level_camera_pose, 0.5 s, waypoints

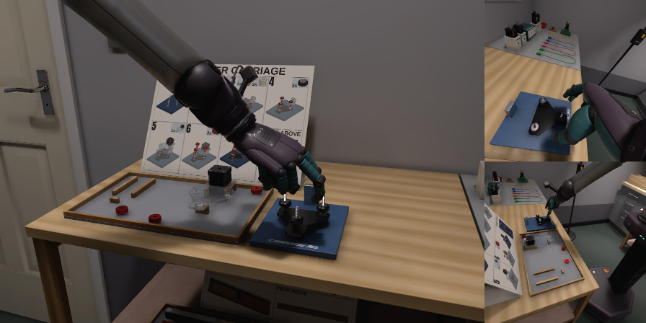R 76 285 668, 21 93 30, 85 -2 -53, 78, tips 15 2 124, 23 94 126, 6 94 125, -10 40 66, -22 39 59. Camera 388, -1 33 94, 100 2 0
R519571417521593530585498447078t500500500i500500500m500500500r500500500l500500500

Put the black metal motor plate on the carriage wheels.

R508565434514597521599485503058t500512500i500492500m500490500r500501499l500500499
